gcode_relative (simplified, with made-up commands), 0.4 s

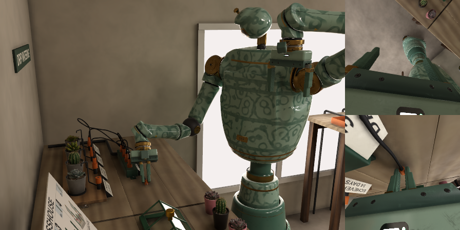R 530 -181 18, 27 50 -82, -88 47 0, 13. L 330 308 431, 0 0 -100, 1 -100 0, 110. Base. Camera 1240 855 613, -62 -75 -25, -77 64 -1

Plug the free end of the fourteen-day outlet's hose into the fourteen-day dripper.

T1 G91 G1 X2.0 Y-1.0 Z12.6 A-2.1 B-1.1 C2.0 S0.5
